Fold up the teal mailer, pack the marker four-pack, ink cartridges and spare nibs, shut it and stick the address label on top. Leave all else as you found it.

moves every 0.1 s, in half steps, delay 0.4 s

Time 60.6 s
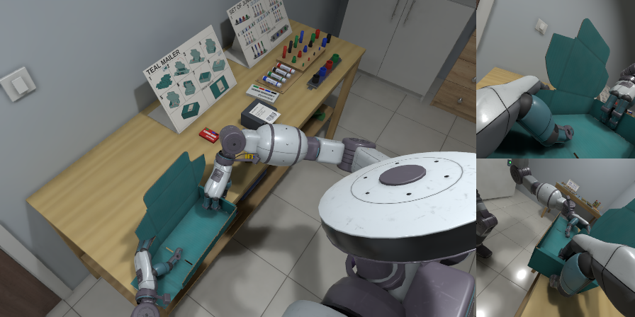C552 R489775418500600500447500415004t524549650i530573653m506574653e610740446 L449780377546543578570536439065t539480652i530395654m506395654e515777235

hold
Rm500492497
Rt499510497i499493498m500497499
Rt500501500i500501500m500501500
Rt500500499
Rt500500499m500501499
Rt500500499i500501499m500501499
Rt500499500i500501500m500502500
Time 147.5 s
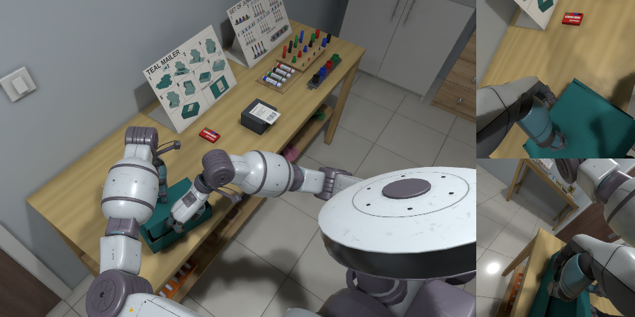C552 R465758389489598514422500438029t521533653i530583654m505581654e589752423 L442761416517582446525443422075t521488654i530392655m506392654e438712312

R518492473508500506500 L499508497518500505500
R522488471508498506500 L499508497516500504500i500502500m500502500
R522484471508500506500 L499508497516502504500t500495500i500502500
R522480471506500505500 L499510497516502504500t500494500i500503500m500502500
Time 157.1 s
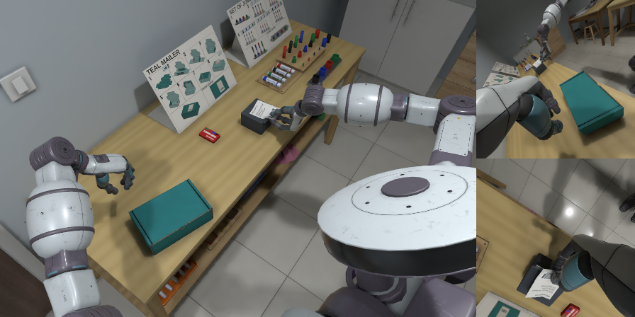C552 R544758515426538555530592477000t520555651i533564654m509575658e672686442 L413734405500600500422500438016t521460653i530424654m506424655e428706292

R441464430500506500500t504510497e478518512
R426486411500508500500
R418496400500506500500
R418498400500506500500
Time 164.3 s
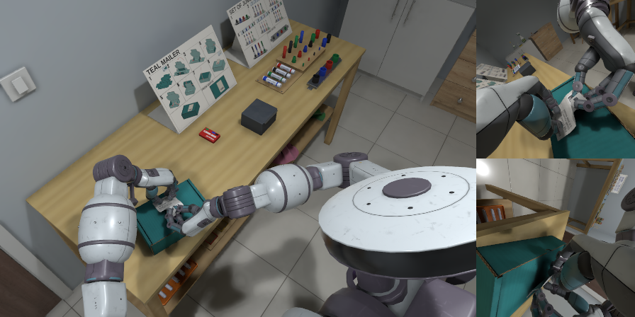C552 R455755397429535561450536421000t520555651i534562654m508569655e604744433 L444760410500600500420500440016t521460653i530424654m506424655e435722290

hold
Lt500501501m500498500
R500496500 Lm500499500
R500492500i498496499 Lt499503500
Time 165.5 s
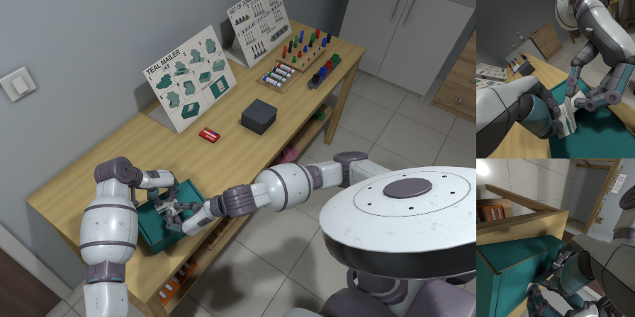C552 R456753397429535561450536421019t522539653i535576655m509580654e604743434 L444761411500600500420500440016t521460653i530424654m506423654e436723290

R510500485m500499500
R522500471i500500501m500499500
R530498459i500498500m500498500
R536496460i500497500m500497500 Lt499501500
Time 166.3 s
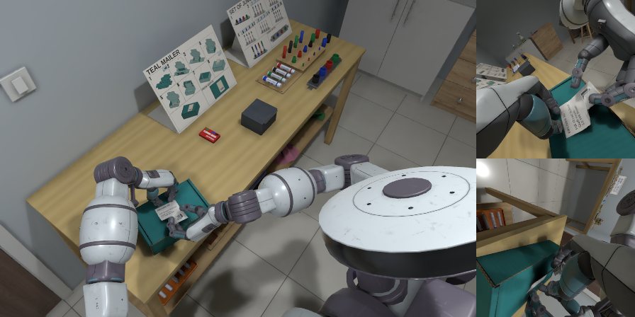C552 R460753391429535561450536421029t522535653i533586654m509583654e606745432 L444761411500600500420500440017t521462654i530424655m506423654e436723290

R566468556491504495500t500494500i500505500m500506500
R561464565482512491500t500491500i500510500m500509500 Li500500499
R559462582471518487500t500489500i500514500m500510500
R560460593462524483500t500489500i499516500m500511500 Lt500499499
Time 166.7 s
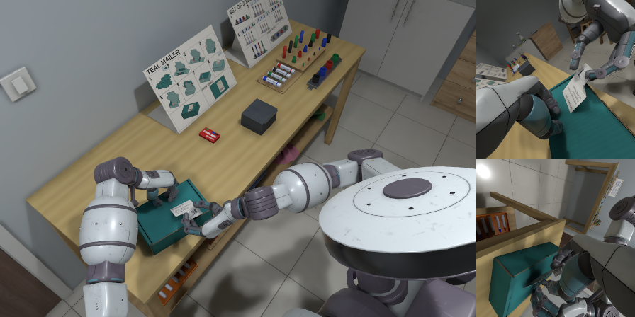C552 R473749395429535561450536421027t522535653i534582654m509582654e616741435 L444761411500600500420500440017t521461654i530423655m506423654e436723290

R562456603458526481500t500488500i499517499m500511500
R560456602458526481500t500490500i499515499m500509500
R557458596460524482500t500494500 Lt500498500i500500501
R551464589462522483500i500504500 Lt501496499i500501500m500501500
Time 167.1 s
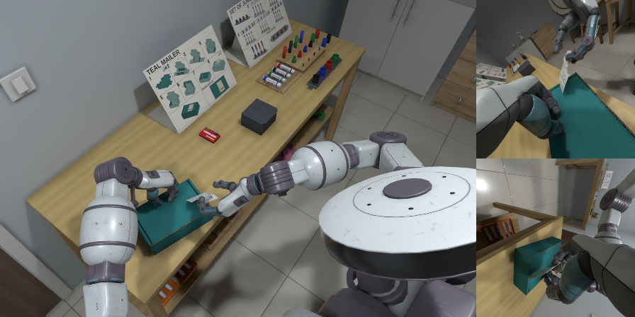C552 R486742409437549560445527421050t522524653i534595655m509593654e632727443 L444761410499600500420499440017t521461654i530424654m506423654e436723290

R541472570471518487500i501500500 Lt501489497i500505498m500503499
R527482549479514492500i501497500 Lt501485496i500508497m500505498
R514490525489508495500i501495501 Lt501490497i500506498m500504499
Ri500495501 Lt500496499
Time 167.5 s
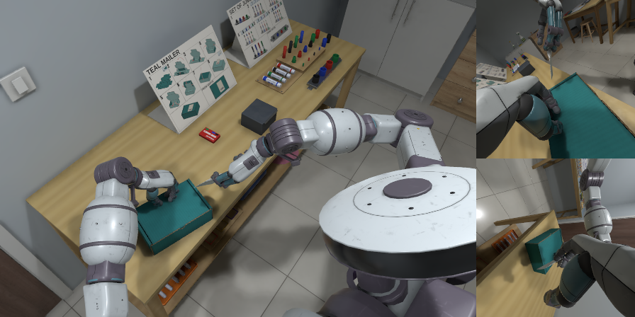C552 R501733431458576550433511426074t521513653i533612654m509603654e647704449 L444761411499600500420499440017t521460653i530424655m506423654e436723290

R499500502i500495501 Lt499512504i500494503m500495502
Ri500496500
Ri500496500 Li500494502m500494503
Lt500507502i500496501m500496502
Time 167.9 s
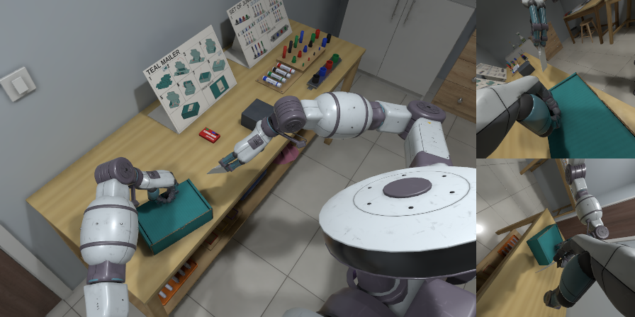C552 R505731438464582545429507430073t521513653i534608654m509603654e651700449 L444762411500600500420500440000t522448649i530430652m506428653e436723290

Ri500498500 Lt500507501i500496500
R497504501
Lt499506501i500499500
Li500501500
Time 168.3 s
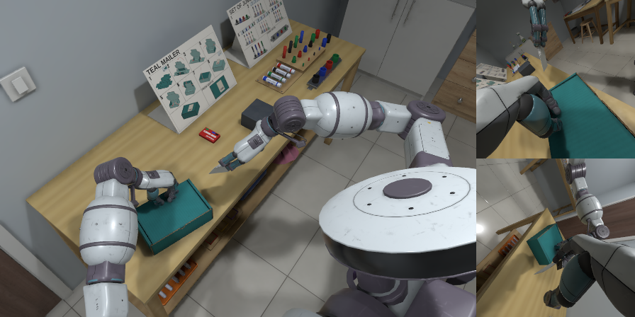C552 R505731438464582545429508430070t521513653i534603655m509603654e650700449 L444761411500600500420500440012t522457653i530425654m506424654e436723290

hold
R500500500i500501500
R490500493506498501500 L498496499
R473500478515496501500 L498476499
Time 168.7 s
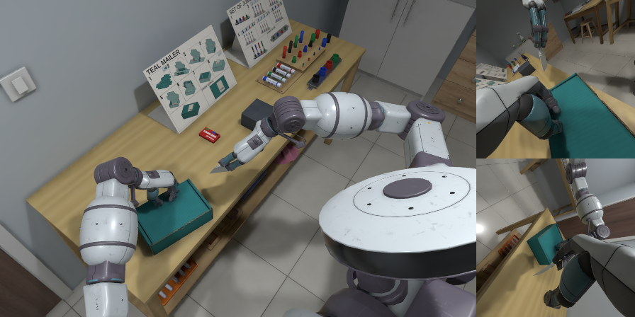C552 R505731438464582545429508430070t521513653i534602655m509603654e650700449 L444761411500600500420500440017t522461653i530422655m506423655e436723290

R456498462523494503500 L494454499t500500499m499500500
R444498451531494505500 L481442497t500497499m500502499
R439498449535492506500 L465446494
R438498446535492506500e409548503 L449456490t500498500
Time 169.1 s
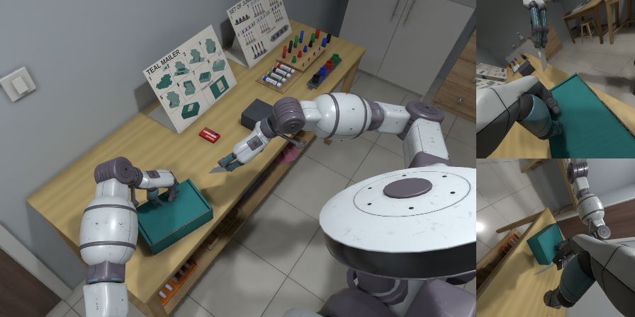C552 R502731436463579548430511429070t521513653i534603655m509603654e647703450 L444759411500600500420500440021t521464654i530423654m506421656e435722290

R437500448535492506500i500501500 L439462487
R439502449533492506500 L435462487
R440506450529494504500 L435464487m500501500
R443506453525494504500 L435464487
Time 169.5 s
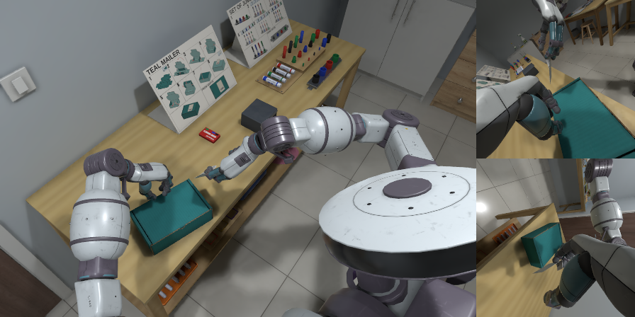C552 R490730426457565563433524430070t521513653i534603655m509603654e631713450 L438748409500600500420500440017t521461653i530423654m506423655e433717290

R445510454522494505500 L441470488
R446512457521496504500 L453474492e489470504
R446514457521496504500 L471484494
R444512456521496504500 L487492498
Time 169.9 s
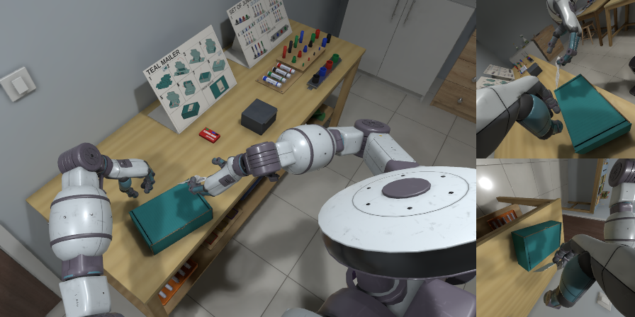C552 R479730417452550573435536433070t521513653i534603655m509603654e616720449 L426741407500600500420500440017t521460653i530423654m506423655e431712290

R450514457519494503500 L496500498
R455510464517496502500
R472506477511498501500
R488502489504498500500 L502500501
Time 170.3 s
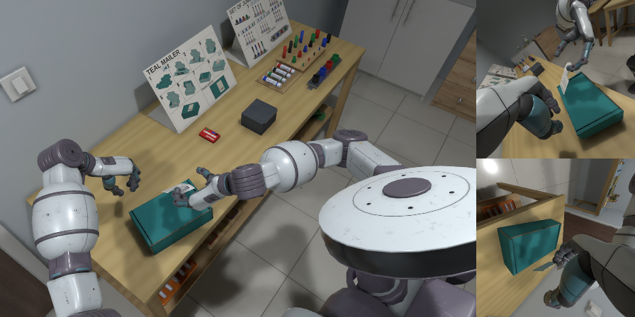C552 R466732407448535578436545438070t521513653i534603655m509603654e596730443 L417737405500600500420500440017t521460653i530423654m506424655e429707291

hold
hold
hold
hold
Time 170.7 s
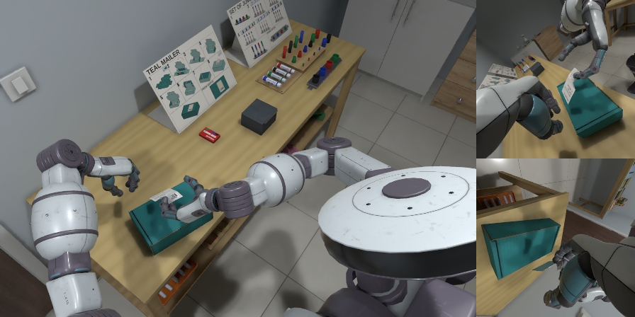C552 R459733401447528580437549440070t521513653i534603655m509603654e588733440 L417737404500600500420500440017t521460653i530423654m506424655e428707291

R498500499
Ri500499500
hold
hold
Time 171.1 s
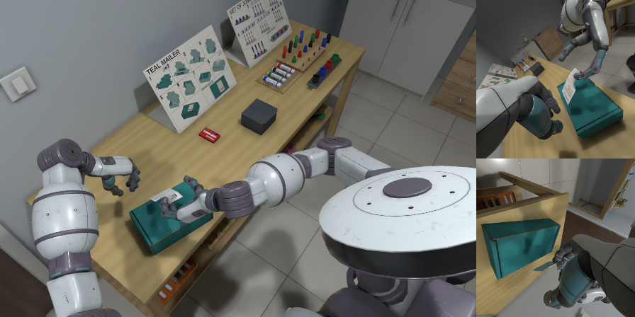C552 R459733402446528580437550440070t521513653i534603655m509603654e588732440 L417737405500600500420500440017t521460653i530423654m506424655e429707291

hold
hold
R500520504 L521506504
R502540510i499500500e521508499 L543512508
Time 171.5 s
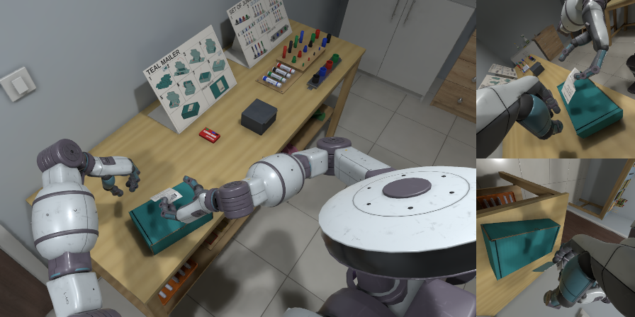C552 R459733401446528580437549440070t521513653i534603655m509603654e588733440 L417737405500600500420500440017t521460653i530423654m506424655e428707291

R504550511e526512497 L565518513
R503544508i500501500e522512496 L575518516
R503540499 L574526513
R504536493 L563532512
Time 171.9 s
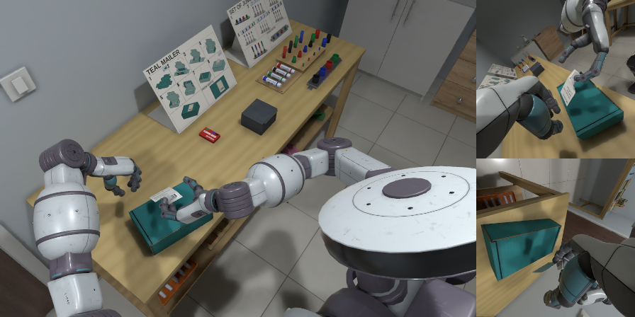C552 R459737402446528580437550440070t521513653i534603655m509603654e590734440 L421738405500600500420500440017t521460653i530423654m506424655e429709291

R507532490 L552538508
R507528490 L543542508
R505516494 L533544506
L525544504
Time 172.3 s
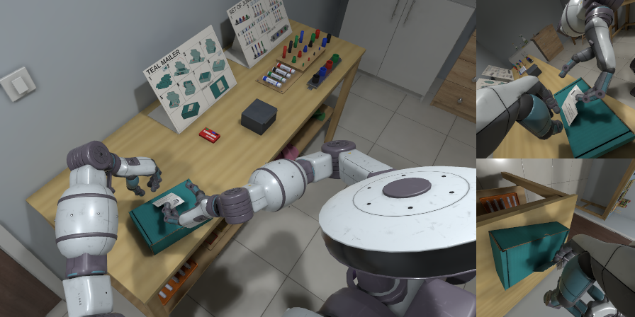C552 R459745403446528580437549440070t521513653i533603655m509603654e593736439 L434742408499600500420499440016t521460653i530423654m506424655e431713291

L514546503
L506542501e506514496
L502536501e504508496
L500526500
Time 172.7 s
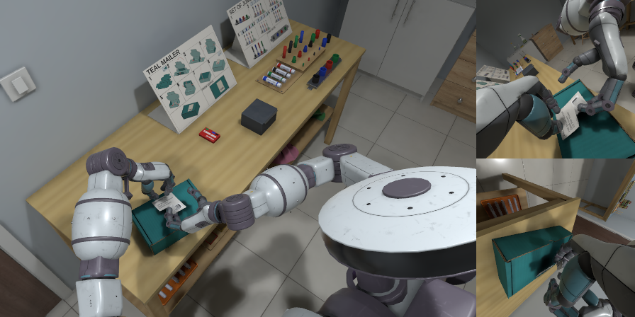C552 R461749401446528580437549440070t521513653i534603655m509603654e595738437 L443752410500600500420500440016t521460653i530423654m506424655e434720290

L500524500
L500522500
L500514500
Ri500499500
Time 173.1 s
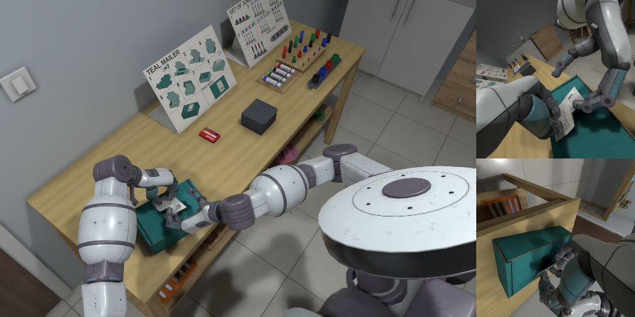C552 R461749401446528580437549440070t521513653i534603655m509603654e595738437 L444760410500600500420500440016t521460653i530423654m506424655e435722290

hold
hold
R505500491i500498500 Lm500499500
R511500483
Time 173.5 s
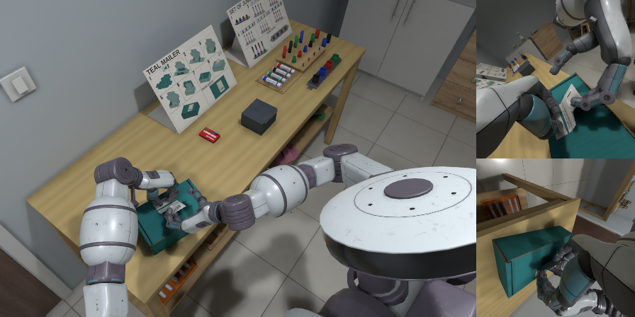C552 R461749401446528580437549440071t521513653i534604655m509603654e595738437 L444761410499600500420499440016t521460653i530423654m506424654e436723290

R515500479
R517496475 Li500501500
R516496472i498496500
R515496474i498495499 Lt496502501
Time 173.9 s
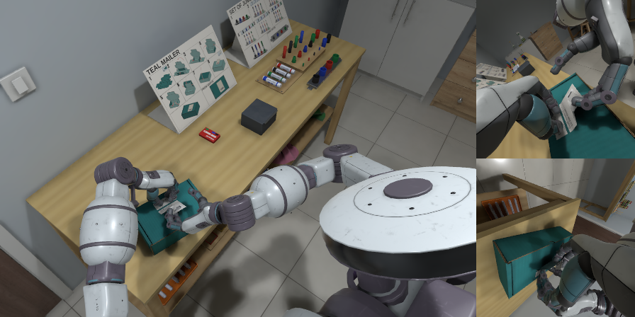C552 R462750400447528580437550441071t521513653i535605655m509603654e595739436 L444761410499600500420499440016t522460653i530424654m506424654e436723290

R510496480 Lt495502501i500499501
Lt494503501
Ri499496500 Lt495504501
Ri499498500 Li500497501
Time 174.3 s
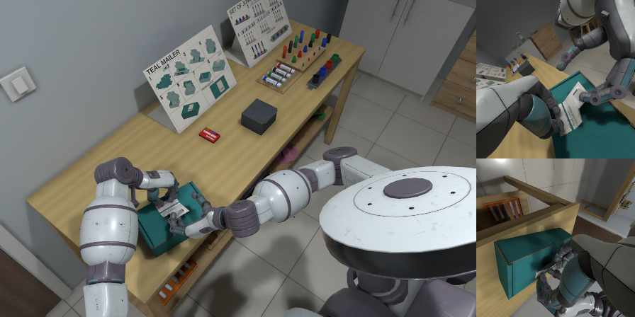C552 R465750397447527580437550441071t521513653i534605655m509603654e595740435 L444761410500600499420499440014t525458653i530425654m506424654e436723290

Lt498503500
Lt498503500
Rt500499500i500501500m500501500 Lt498503500
R501500503t500496500i500506500m500505500 L498504499i500497500
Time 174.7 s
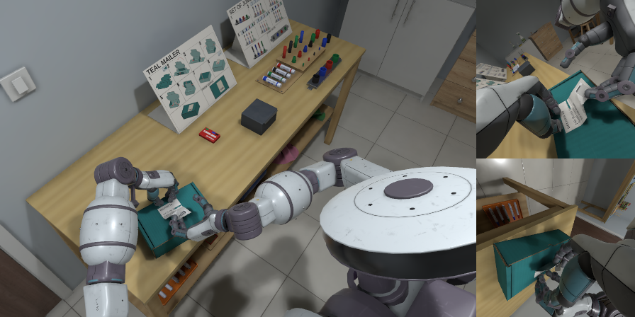C552 R466749395446528580437550440069t521513653i533601654m509603654e596741435 L444761410500600500420500440014t521459653i530425655m506423654e436723290

R504498506t500499500i500504500m500502500 L498494499500502500500t499503500i500496500
R504496511t500497500i500507500m500504500 L504490497500504500500
R502494514t500499500i501505500m501500500 L513486493500506500500t501500500i500499500
R502494514t500496500i501508500m500503500 L517492484t502498500i500502500
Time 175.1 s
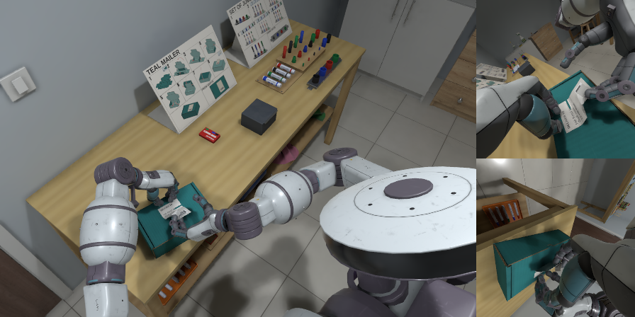C552 R466749395446528580437550440071t521512653i533601654m509605654e596741435 L444761410500600500420500440016t520460653i530425655m506423654e436723290

R502494514t500498500i501504500m500501500 L517496480
R501496516t500496500i500505500m500504500 L512500481
R501496516t500498500i500502500m500502500 L506504488
R503496513t500495500i500505500m500504500 L503508495
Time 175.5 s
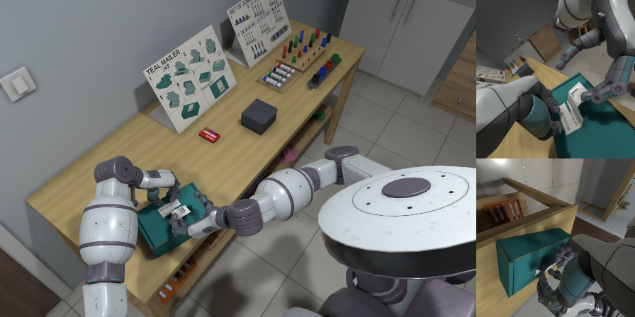C552 R466748398446528580437549440079t521509653i534610654m509608654e597739436 L446759409500600500418500442018t520462653i530422655m506423654e435722289

R506496510t500497500i500502500m500502500 L503514499
R507494508t500495500i500504500m500505500 L500516500
R507494508t500493500i500506500m500507500 L500516500
Rt500490500i500509500m500509500 L500512500
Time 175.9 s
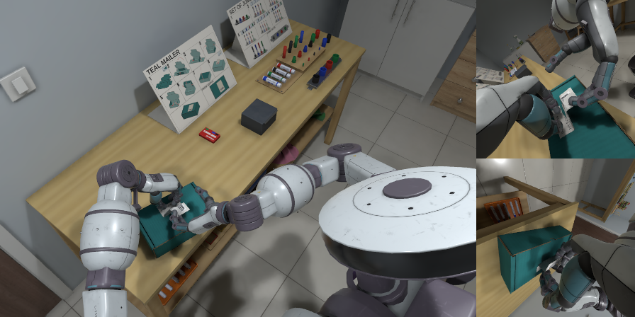C552 R466747400446528579437549440087t521506653i534615654m509611654e599738437 L448759406500600500419500442016t521460653i530424655m506423654e435723286

Rt500489500i500511499m500510500
Rt500490498i499508498m500511500
Ri499509496
Ri499507497
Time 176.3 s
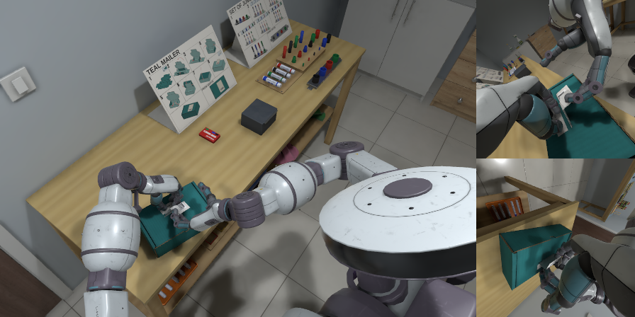C552 R468746402446528580437549440105t521497654i534624654m509619655e601737439 L448761406500600500419500442016t521460653i530424654m506423654e436724286

R498500499i499504499
Ri499499501 Li500499500
hold
Ri500497501
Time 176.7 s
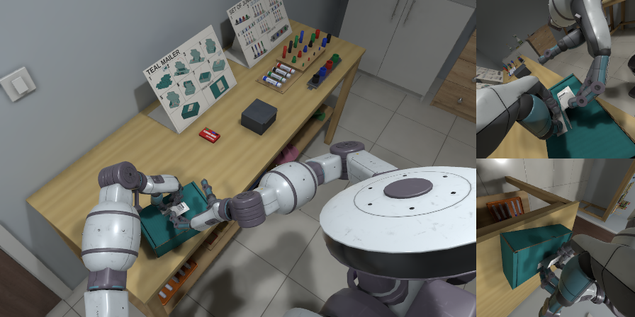C552 R468746402446528580437550440119t521487652i534630653m509630655e601737439 L448761406500600500418500442016t521460653i530425654m506424654e436724286

Ri500497500 Lt501501501m500500501
Ri500496501
Ri500496501
Ri500495502
